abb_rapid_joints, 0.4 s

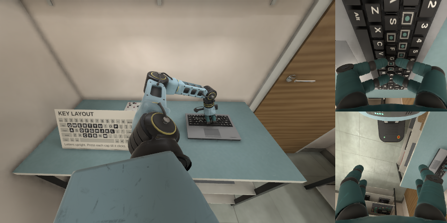R joints 144 19 -89 95 143 -101 -8, 285 -6 1236, 0 0 -100, 0 100 0, 112, tips 19 -66 131, 19 66 131, -19 66 131, -19 -66 131. L joints 59 86 -78 86 -85 55 72, 460 525 824, 27 -7 -96, 26 97 0, 12, tips 19 15 110, 19 -14 108, -19 -11 108, -19 11 108. Torso joints 670. Base. Head 77 42. Camera 71 84 1376, 16 72 -68, 98 -22 0
T_ROB_R: MoveAbsJ [143.8,18.7,-89.3,95.3,143.3,-101.3,-7.5], vmax, fine, tool0;
T_ROB_R: g_MoveTo 111.7;
T_ROB_R: Set_thumb [18.6,-65.8,131.2];
T_ROB_R: Set_index [18.6,65.7,131.2];
T_ROB_R: Set_middle [-18.6,65.7,131.2];
T_ROB_R: Set_ring [-18.6,-65.7,131.2];
T_ROB_L: MoveAbsJ [59.0,86.1,-78.4,85.6,-85.5,55.1,72.0], vmax, fine, tool0;
T_ROB_L: g_MoveTo 12.3;
T_ROB_L: Set_thumb [18.6,14.9,110.0];
T_ROB_L: Set_index [18.6,-13.5,108.2];
T_ROB_L: Set_middle [-18.6,-10.6,108.0];
T_ROB_L: Set_ring [-18.6,10.7,108.0];
Set_torso [669.8];
Set_base [0.0,0.0,0.0];
Set_head [77.3,42.4];

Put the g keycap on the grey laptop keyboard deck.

T_ROB_L: MoveAbsJ [59.3,86.3,-78.1,85.9,-85.5,55.6,72.2], vmax, fine, tool0;
T_ROB_L: g_MoveTo 14.3;
T_ROB_L: Set_thumb [18.6,12.6,109.4];
T_ROB_L: Set_index [18.6,-14.0,109.7];
T_ROB_L: Set_middle [-18.6,-9.2,108.4];
T_ROB_L: Set_ring [-18.6,9.3,108.4];
Set_base [0.0,0.1,0.0];
